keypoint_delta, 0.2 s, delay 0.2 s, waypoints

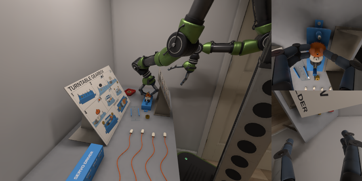R 311 271 921, -63 71 31, -63 -71 32, 126, tips 0 -75 146, 12 74 147, -12 74 147. L 94 389 817, 1 100 0, 98 -1 -21, 30, tips 0 24 129, 12 -23 131, -12 -23 131. Base. Camera 443, 0 39 92, 100 -1 0

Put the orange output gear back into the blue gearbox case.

R499500499501500501502500503t500500500m500500500 L500500500508500498492500501t500505500i500495500m500495500 B500500500
